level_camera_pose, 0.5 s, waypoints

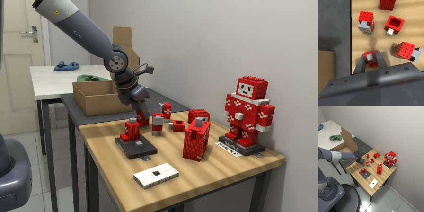R -40 274 763, 37 86 34, 67 0 -74, 31. Base. Camera 321, 2 30 95, 100 -6 0
R490569441537586534567500426031 B500500500

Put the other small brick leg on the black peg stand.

R495550435538587533565500424000
